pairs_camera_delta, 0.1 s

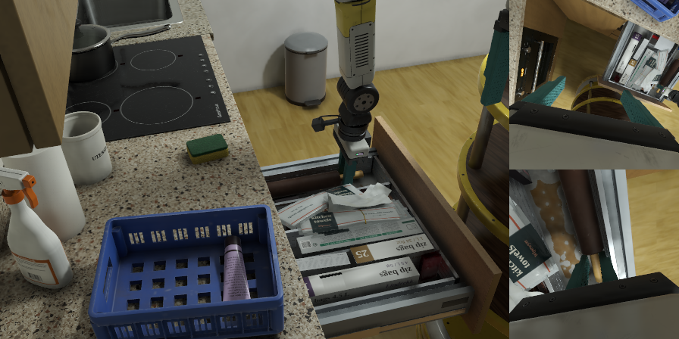R 226 18 1316, 2 70 71, -22 -69 69, 21. L 318 -59 613, 5 78 62, -36 -57 74, 110. Camera 865, -5 -78 -62

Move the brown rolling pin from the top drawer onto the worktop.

R: position x=-3 y=+3 z=+2 rotation rx=+0.0 ry=+0.0 rz=+0.1 grip=-1 | L: position x=+0 y=+0 z=+0
